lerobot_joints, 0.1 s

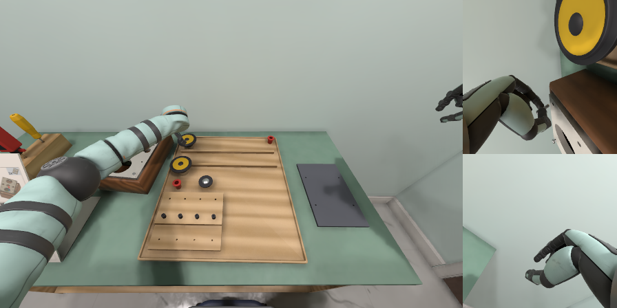R joints 30 73 29 112 90 -105 59, 519 -474 315, 34 -6 -94, 92 -18 34, 9, tips 13 24 104, 13 55 106, 5 37 62. L joints 82 37 -62 57 42 -92 46, 741 301 97, 6 81 -59, -99 10 4, 0, tips 15 -33 90, 16 -44 91, 5 -37 55. Torso joints 163. Base. Head 0 33. Camera 204 -1 515, 68 0 -73, 0 -100 0
{"right_j1.pos": 29.6, "right_j2.pos": 73.0, "right_j3.pos": 28.7, "right_j4.pos": 111.5, "right_j5.pos": 90.1, "right_j6.pos": -104.8, "right_j7.pos": 58.7, "right_grip.pos": 11, "right_thumb_x.pos": 12.6, "right_thumb_y.pos": 24.1, "right_thumb_z.pos": 104.3, "right_index_x.pos": 13.0, "right_index_y.pos": 54.6, "right_index_z.pos": 105.9, "right_middle_x.pos": 5.3, "right_middle_y.pos": 36.9, "right_middle_z.pos": 62.1, "left_j1.pos": 81.6, "left_j2.pos": 37.0, "left_j3.pos": -62.0, "left_j4.pos": 57.3, "left_j5.pos": 42.5, "left_j6.pos": -91.6, "left_j7.pos": 46.5, "left_grip.pos": 0, "left_thumb_x.pos": 15.0, "left_thumb_y.pos": -32.6, "left_thumb_z.pos": 89.8, "left_index_x.pos": 15.9, "left_index_y.pos": -44.0, "left_index_z.pos": 91.1, "left_middle_x.pos": 5.3, "left_middle_y.pos": -36.8, "left_middle_z.pos": 54.9, "t1.pos": 162.7, "forward.pos": 0.0, "left.pos": 0.0, "turn_left.pos": 0.0, "pan.pos": 0.1, "tilt.pos": 33.2}

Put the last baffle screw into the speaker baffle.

{"right_j1.pos": 29.6, "right_j2.pos": 73.0, "right_j3.pos": 28.7, "right_j4.pos": 111.6, "right_j5.pos": 90.1, "right_j6.pos": -104.8, "right_j7.pos": 58.7, "right_grip.pos": 12, "right_thumb_x.pos": 12.2, "right_thumb_y.pos": 23.4, "right_thumb_z.pos": 104.6, "right_index_x.pos": 12.9, "right_index_y.pos": 54.8, "right_index_z.pos": 105.9, "right_middle_x.pos": 5.3, "right_middle_y.pos": 36.9, "right_middle_z.pos": 62.2, "left_j1.pos": 81.4, "left_j2.pos": 37.3, "left_j3.pos": -62.0, "left_j4.pos": 57.6, "left_j5.pos": 42.4, "left_j6.pos": -91.4, "left_j7.pos": 46.4, "left_grip.pos": 0, "left_thumb_x.pos": 15.3, "left_thumb_y.pos": -34.5, "left_thumb_z.pos": 89.1, "left_index_x.pos": 16.7, "left_index_y.pos": -41.7, "left_index_z.pos": 90.0, "left_middle_x.pos": 5.2, "left_middle_y.pos": -36.8, "left_middle_z.pos": 54.8, "t1.pos": 162.7, "forward.pos": 0.0, "left.pos": -0.1, "turn_left.pos": 0.0, "pan.pos": 0.0, "tilt.pos": 33.2}
